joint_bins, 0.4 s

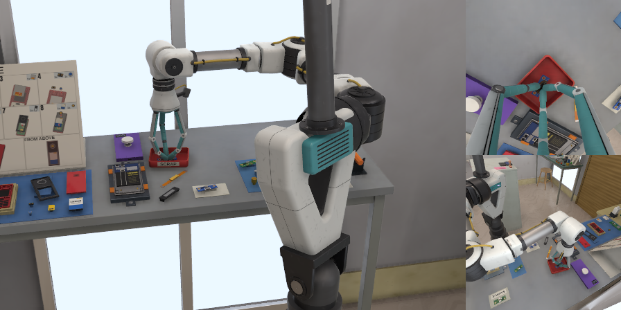R joints 97 36 -87 102 93 -93 -84, 615 -112 18, -4 3 -100, -87 50 5, 5, tips 0 -15 198, 5 2 199, -5 2 199. Torso joints 253. Base. Camera -672 978 901, 61 -64 -46, -72 -69 0

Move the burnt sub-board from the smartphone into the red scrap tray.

129 128 129 127 129 127 128 44 128 117 131 147 139 133 109 139 133 128 128 128 128
